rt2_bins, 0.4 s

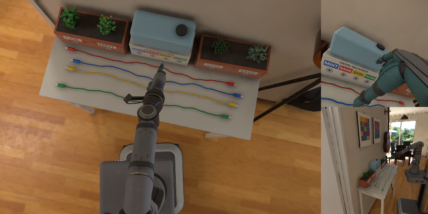R 482 -41 224, 37 11 -92, 80 -53 26, 61, tips 13 -11 103, 13 89 104, 5 37 63. Base. Camera 246 -35 1138, 14 -2 -99, -3 -100 2

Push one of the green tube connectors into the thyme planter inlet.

0 114 170 84 64 179 161 63 128 128 128 128 128 128 128 128 128 128 128 128
